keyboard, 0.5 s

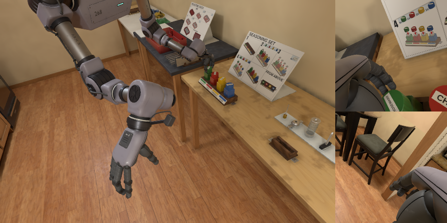R -134 485 311, 8 99 -11, -63 -3 -78, 96, tips 15 -12 123, 26 105 124, 5 106 125, -16 106 122, -40 102 103. L 189 701 1230, 1 100 -2, -62 -1 -79, 51, tips 15 -13 124, 23 -80 126, 5 -80 125, -11 -40 66, -27 -38 59. Base. Camera 809, -8 64 76, 99 13 0

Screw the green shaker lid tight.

L> r1 q9 x1
